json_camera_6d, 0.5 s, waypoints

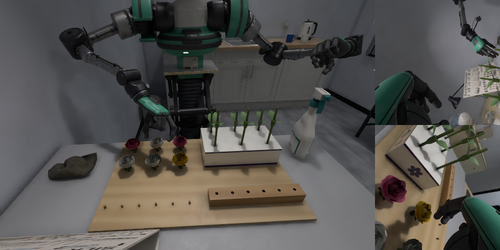R -102 39 604, -6 99 13, 98 8 -18, 68, tips 15 5 124, 24 89 126, 6 89 125, -10 40 66, -22 39 59. L 436 -186 568, -44 81 -39, 84 52 13, 10, tips 15 -29 124, 15 -65 125, 6 -43 74, -10 -40 66, -22 -39 59. Base. Camera 1272, -3 -84 -54
{"right": {"position": [-0.102, 0.039, 0.604], "rotation": [0.193, -0.119, 0.974, 0.980, 0.081, -0.184], "gripper": 0.068, "thumb": [0.015, 0.005, 0.124], "index": [0.024, 0.089, 0.126], "middle": [0.006, 0.089, 0.125], "ring": [-0.010, 0.040, 0.066], "little": [-0.022, 0.039, 0.059]}, "left": {"position": [0.436, -0.186, 0.568], "rotation": [-0.314, 0.273, 0.909, 0.842, 0.523, 0.133], "gripper": 0.010, "thumb": [0.015, -0.029, 0.124], "index": [0.015, -0.065, 0.125], "middle": [0.006, -0.043, 0.074], "ring": [-0.010, -0.040, 0.066], "little": [-0.022, -0.039, 0.059]}, "base": [0.000, 0.000, 0.000]}

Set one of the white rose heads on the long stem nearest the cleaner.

{"right": {"position": [-0.125, 0.062, 0.597], "rotation": [0.219, -0.124, 0.968, 0.973, 0.102, -0.207], "gripper": 0.068, "thumb": [0.015, 0.005, 0.124], "index": [0.024, 0.089, 0.126], "middle": [0.006, 0.090, 0.125], "ring": [-0.011, 0.040, 0.066], "little": [-0.022, 0.039, 0.059]}, "left": {"position": [0.436, -0.186, 0.568], "rotation": [-0.313, 0.273, 0.910, 0.842, 0.523, 0.133], "gripper": 0.010, "thumb": [0.015, -0.029, 0.124], "index": [0.015, -0.065, 0.125], "middle": [0.006, -0.043, 0.074], "ring": [-0.010, -0.040, 0.066], "little": [-0.021, -0.040, 0.058]}, "base": [0.000, 0.000, 0.000]}
